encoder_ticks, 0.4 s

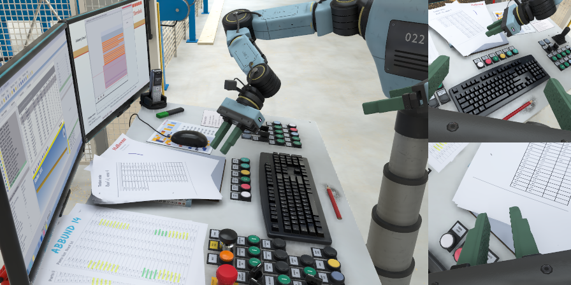R joints 71 64 -96 125 20 -61 -104, 486 -271 100, 75 0 -66, 8 -99 9, 24. L joints 56 56 -47 118 114 -53 141, 408 95 301, 11 -91 -40, -99 -10 -6, 110. Torso joints 466. Camera 1143 447 578, -60 -67 -43, -75 67 -1
2859,2779,957,3469,2276,1354,863,24,2689,2682,1519,3396,3350,1448,3657,110,466

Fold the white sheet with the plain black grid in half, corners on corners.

2856,2823,995,3356,2298,1390,906,21,2689,2682,1518,3396,3350,1448,3657,110,466
